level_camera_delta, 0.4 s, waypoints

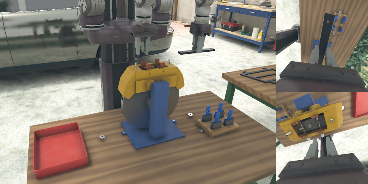R 22 282 946, -2 100 7, -96 0 -27, 28. L 288 289 1016, -1 100 -1, 38 -1 -93, 23. Base. Camera 1377, 1 46 89, 100 -1 0

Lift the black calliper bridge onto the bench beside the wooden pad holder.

R556507538504488500500 L572564534501501498477
